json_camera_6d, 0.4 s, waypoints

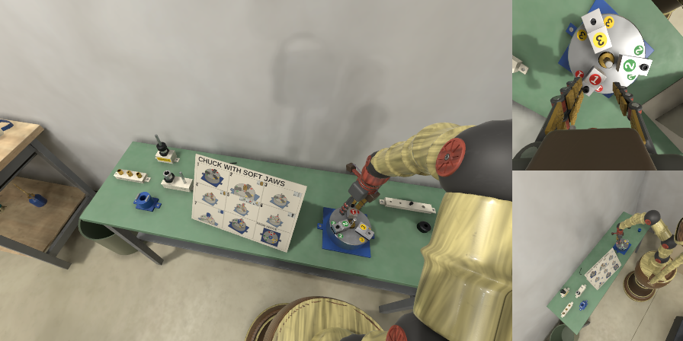R 362 141 889, 0 57 82, -88 40 -27, 59. Base. Camera 922, 0 -59 -81
{"arm": {"position": [0.362, 0.141, 0.889], "rotation": [0.483, 0.717, -0.503, -0.876, 0.398, -0.274], "gripper": 0.059}, "base": [0.000, 0.000, 0.000]}

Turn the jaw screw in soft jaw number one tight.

{"arm": {"position": [0.365, 0.132, 0.897], "rotation": [0.477, 0.714, -0.512, -0.879, 0.389, -0.276], "gripper": 0.057}, "base": [0.000, 0.000, 0.000]}
